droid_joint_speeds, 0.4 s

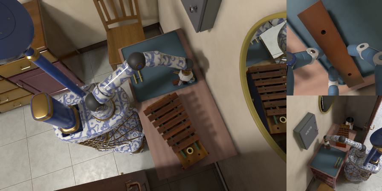R joints -18 59 -23 73 25 52 -41, 634 46 34, 1 0 -100, 86 51 1, 40, tips 0 -26 146, 27 16 146, -23 11 145. Torso joints 548. Base. Camera 340 -438 1400, -1 33 -94, 95 -30 -11

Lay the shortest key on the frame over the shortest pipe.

[-0.01, -0.34, -0.07, -0.05, -0.14, 0.38, 0.07, 0.82, 0.000, 0.000, 0.000, 0.000, 0.000, 0.000, 0.001, 0.003, 0.002, 0.000, 0.000, 0.000, 0.000]
